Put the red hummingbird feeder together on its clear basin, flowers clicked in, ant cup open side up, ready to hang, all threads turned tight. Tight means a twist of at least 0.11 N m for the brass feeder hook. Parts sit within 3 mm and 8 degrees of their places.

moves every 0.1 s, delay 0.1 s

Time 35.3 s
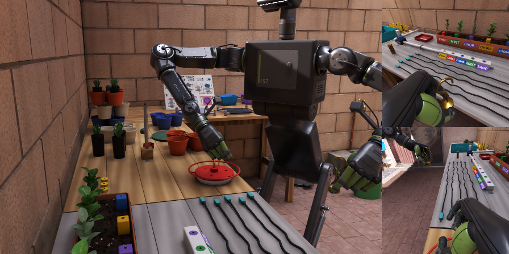C513 R536592520564577503504500400021t516522606i517572608m506544574r490540566l479539560e471508591 L589584438452583528549500587009t516471624i515437625m507455563r490457556l478458551e686542492

R491500502500501502500
R480501503500503504500
R468501503500505506500
R460502504500506507500
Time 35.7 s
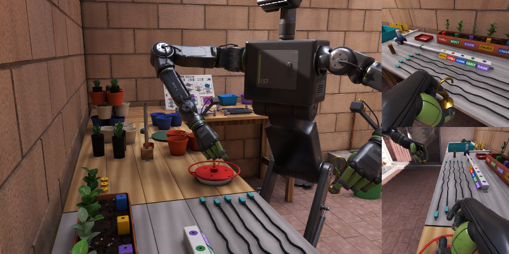C513 R530592520561579501501500400021t516522606i517572608m506544574r490540566l479539560e470507593 L589584438452583528549500587009t516471624i515437625m507455563r490457556l478458551e686542492

R454503504499506508500
R451504504500507509500
R451504504501507509500
R451503503501507509500
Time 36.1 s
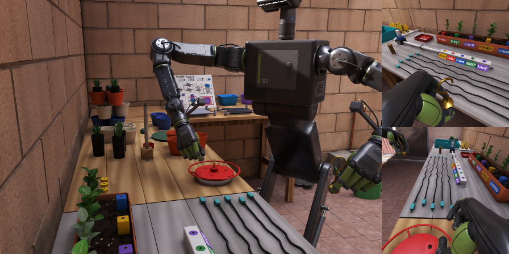C513 R507595521549587495490500401021t516521606i517572608m506544574r490540566l479539560e470501599 L589584438452583528549500587009t516471624i515437625m507455563r490457556l478458551e686542492

R451503503500507509500e499498511
R451503503501507509500e498503513
R451504503501507509500e499502509
R449504504501508510500e499503507
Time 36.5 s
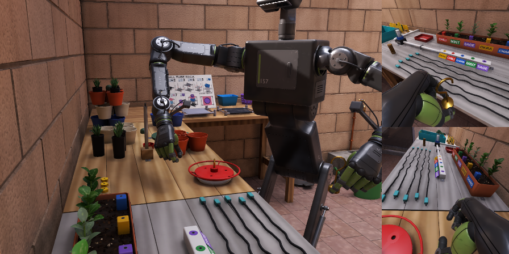C513 R485597522537593492480499402021t516521606i517572608m506544574r490540566l479539560e469501604 L589584438452583528549500587009t516471624i515437625m507455563r490457556l478458551e686542492

R450504504502508510500e499504504
R451503503502507509500e500501499
R451505503502507509500e500503495
R451504503503507509500e500504493
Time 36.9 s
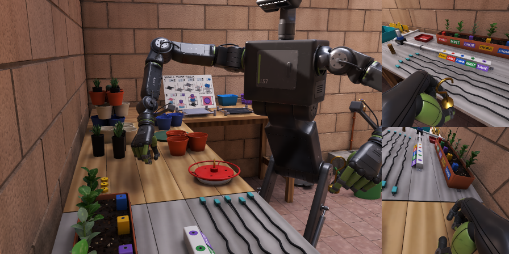C513 R465599523524597491471499404021t516521606i517572608m506544574r490540566l479539560e469502605 L589584438452583528549500587009t516471624i515437625m507455563r490457556l478458551e686542492

R452503503503507509500
R452504502503507509500
R452504502503507509500
R452505503503507509500
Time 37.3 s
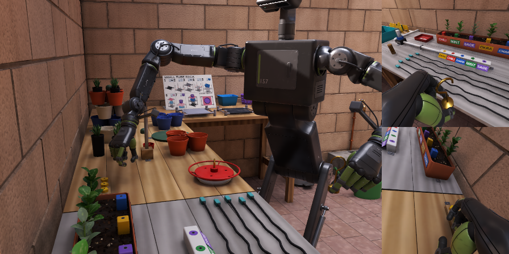C513 R441601523509599494460498408021t516521606i517572608m506544574r490540566l479539560e469505600 L589584438452583528549500587009t516471624i515437625m507455563r490457556l478458551e686542492

R456508503503507508500
R463512502502506507500
R477516502501503505500
R491517502501501502500
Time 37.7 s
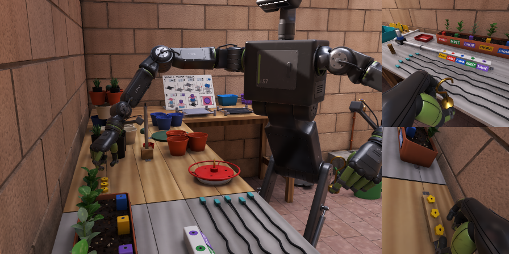C513 R425606524500600497453497412021t516521606i517572608m506544574r490540566l479539560e470510596 L589584438452583528549500587009t516471624i515437625m507455563r490457556l478458551e686542492

R498510502500501501500
R500502501
hold
hold
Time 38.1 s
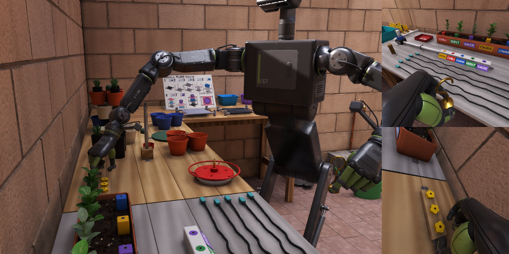C513 R424610524498600497453497412021t516521606i517572608m506544574r490540566l479539560e470515594 L589584438452583528549500587009t516471624i515437625m507455563r490457556l478458551e686542492

hold
hold
R501499499
hold
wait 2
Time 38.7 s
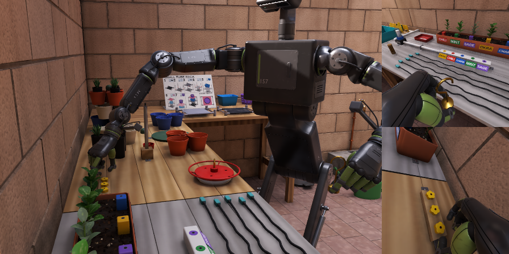C513 R424610524498600497453497412021t516521606i517572608m506544574r490540566l479539560e470515594 L589584438452583528549500587009t516471624i515437625m507455563r490457556l478458551e686542492

R501503498
R501509496
R500511497
R500509499
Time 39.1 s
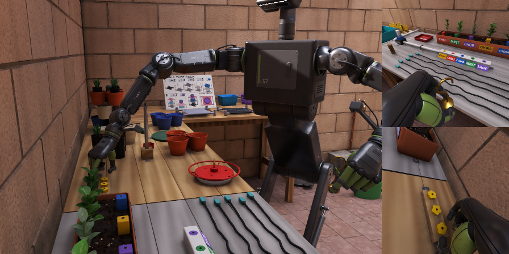C513 R424612523498600497453497412021t516521606i517572608m506544574r490540566l479539560e471517593 L589584438452583528549500587009t516471624i515437625m507455563r490457556l478458551e686542492

R500508501
R500506501
R501503501
hold
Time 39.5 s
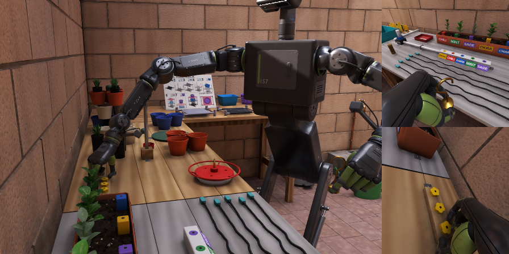C513 R424616522499600497453497412021t516521606i517572608m506544574r490540566l479539560e471522592 L589584438452583528549500587009t516471624i515437625m507455563r490457556l478458551e686542492

R501500501
hold
Rt501505500i500495500
R500499501
Ri501495500
R500498500i501495500
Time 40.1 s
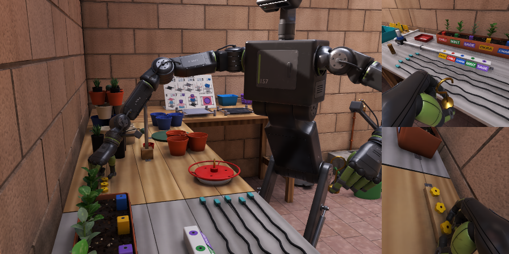C513 R424616522498600497453497412017t517524606i517569608m506544574r490540566l479539560e471522592 L589584438452583528549500587009t516471624i515437625m507455563r490457556l478458551e686542492

Rt500501500i500495500
R501498501500500500500t500502500i500495500
Rt500503500i500498500
R500499501t500504500i500500499
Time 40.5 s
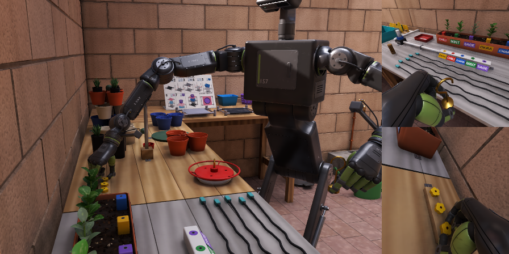C513 R424616522498600498453497412012t517527606i517564608m506544574r490540566l479539560e471521592 L589584438452583528549500587009t516471624i515437625m507455563r490457556l478458551e686542492

R500499501t500500499i500498499
R501498501t500502499i501494498m500500498r500500498l500500498
R501495501t501505498i502491497m500500497r500500497l501500497
R501489501t501506498m500500497
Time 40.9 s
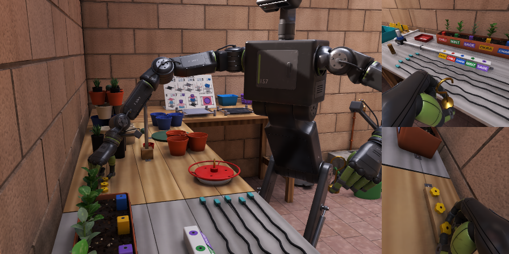C513 R424616522499600498453497412011t517528606i518564608m506544574r490540566l479539559e471521592 L589584438452583528549500587009t516471624i515437625m507455563r490457556l478458551e686542492

R504483501500499500500t501507497i501492496m500500497r500500497l501501497
R519482501500493500500m500500497r500500497
R535484502500487500500m500500497l500500498
R545489502500483500500m500500497r500500497l500500498
